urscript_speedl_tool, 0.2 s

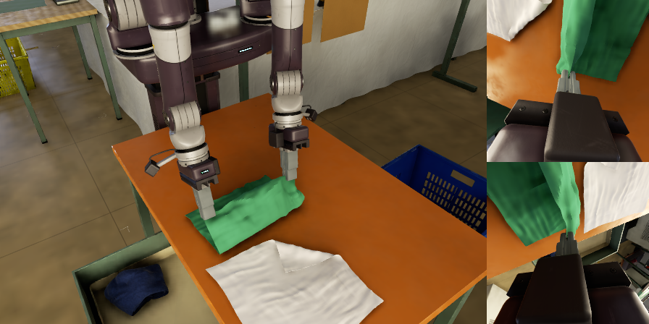R -97 599 587, 17 93 -32, 50 -36 -79, 2. L 95 600 710, 4 94 -35, -53 32 78, 2. Base. Camera 1481, -2 62 79, 100 3 0

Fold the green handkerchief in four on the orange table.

speedl(in_tool([0.007, -0.106, 0.040, -0.58, -0.04, 0.00]), a=5) # right
rq_move(247) # right
speedl(in_tool([-0.021, 0.108, 0.033, 0.55, 0.29, -0.02]), a=5) # left
rq_move(247) # left
set_base([0.000, 0.000, 0.00])
